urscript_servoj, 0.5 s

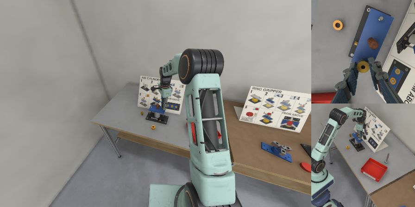R joints -6 40 6 82 -5 58 82, 595 95 164, 0 -1 -100, 93 36 0, 25. Torso joints 423. Base. Camera 4 138 717, 75 3 -67, 4 -100 0
servoj([-0.1051, 0.7020, 0.1030, 1.4314, -0.0906, 1.0132, 1.4303])
rq_move(209)
set_torso([0.423])
set_base([0.000, 0.000, 0.0000])

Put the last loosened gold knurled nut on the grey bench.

servoj([0.0586, 0.7243, 0.3559, 1.4298, -0.2810, 1.0417, 0.5233])
rq_move(217)
